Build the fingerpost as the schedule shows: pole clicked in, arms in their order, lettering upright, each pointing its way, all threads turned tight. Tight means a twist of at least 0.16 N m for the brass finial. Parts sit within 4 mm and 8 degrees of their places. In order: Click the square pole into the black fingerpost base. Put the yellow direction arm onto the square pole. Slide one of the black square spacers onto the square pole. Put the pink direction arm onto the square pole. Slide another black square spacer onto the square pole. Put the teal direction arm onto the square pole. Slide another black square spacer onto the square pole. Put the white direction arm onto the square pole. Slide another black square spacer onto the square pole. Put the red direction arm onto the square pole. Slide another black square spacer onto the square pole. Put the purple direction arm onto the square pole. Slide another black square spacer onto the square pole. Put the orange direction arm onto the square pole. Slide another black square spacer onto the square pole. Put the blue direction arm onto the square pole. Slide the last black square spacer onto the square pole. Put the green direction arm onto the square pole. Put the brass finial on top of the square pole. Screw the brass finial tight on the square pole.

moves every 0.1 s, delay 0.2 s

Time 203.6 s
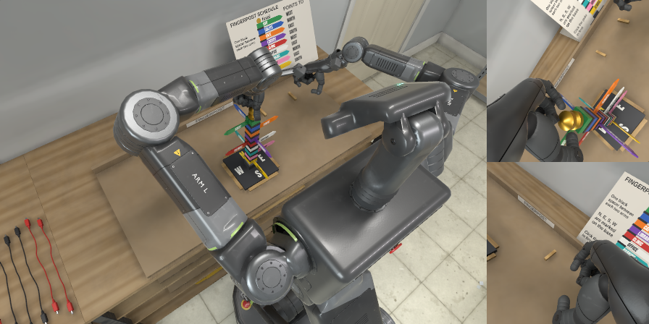C558 R558706457482595475419500559026t516519606i516575608m506543574r490540566l479539560e649657409 L507672401501597476534477409023t517480607i516427607m507457574r490460566l479461560e458602335

L500499497500443500500e531494515
L500499498500443500500e521508519
L501499498500443500500e507528524
L501500498500444500500e496543526
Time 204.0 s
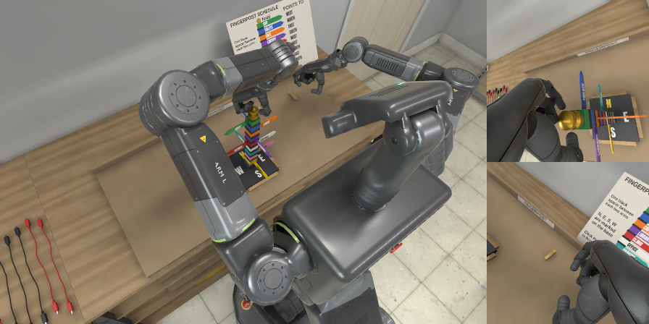C558 R558706458482595475419500559026t516519606i516575608m506543574r490540566l479539560e649657410 L507672401519597485589477462023t517480607i516427607m507457574r490460566l479461560e470597340

L500500498500449500500e495542522
L499500498499458500500
L500500498499475500500
L501499498500490500500
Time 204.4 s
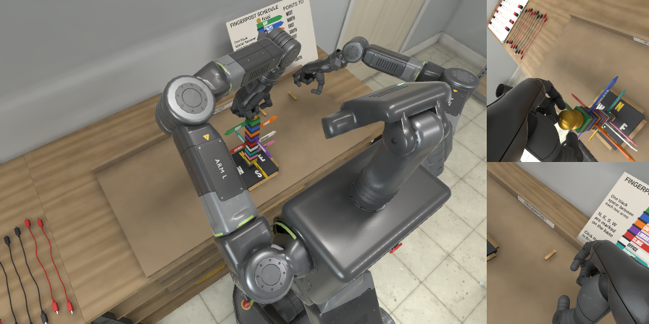C558 R558705458482595475419500559026t516519606i516575608m506543574r490540566l479539560e649657410 L508672401524597502591477535023t517480607i516427607m507457574r490460566l479461560e470610349

hold
hold
L499499499
Lt501495500i501505500
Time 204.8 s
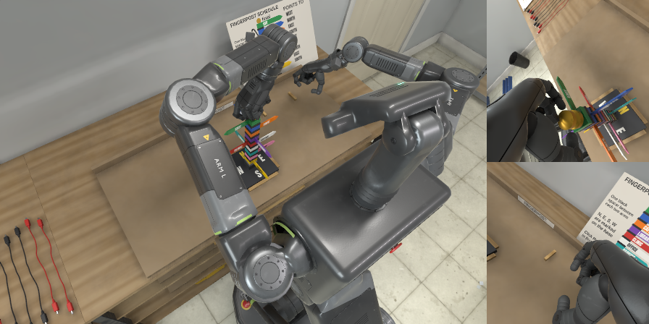C558 R558705457482595475419500559026t516519606i516575608m506543574r490540566l479539560e649657409 L508672401523597507580478555023t517480607i516427607m507457574r490460566l479461560e471613351

hold
hold
Lt500497500i500505501
hold
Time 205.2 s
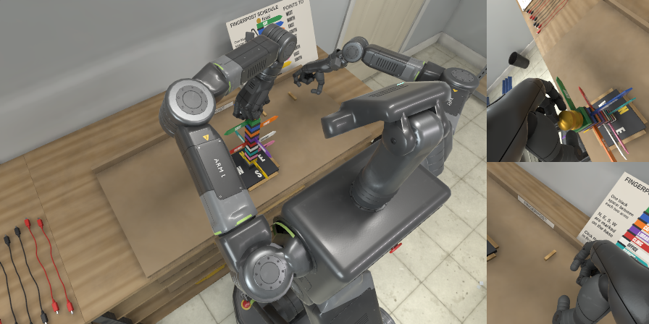C558 R558705458482595475419500559026t516519606i516575608m506543574r490540566l479539560e649657410 L508672401523597507580477555018t517477607i517430607m507457574r490460566l479461560e471613351

Li499500500
Lt500500499i501502498
Lt500495497i501507496m500500497r500500498l500500498
Lt500491496i502511495r500500497
Lt501491497i502511496m500500497l501500497
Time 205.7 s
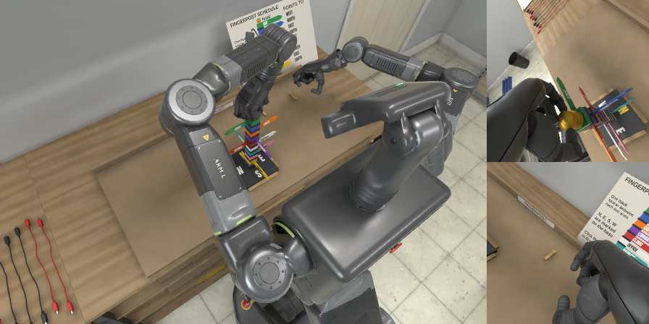C558 R558705458482595475419500559026t516519606i516575608m506543574r490540566l479539560e649657409 L508672401523597507581477555015t517475606i517433607m507457574r490460566l479461560e471613351

L499499499500509500500t501490497i502512496m500500497r500500497
L499499499500524500500t501489497m500500497r500500497l501499497
L499499499501539500500t500493498i501508497m500500497e496490493
L499499499501550500500t500496499i501505499m500500497r499500497l500500498e493485489
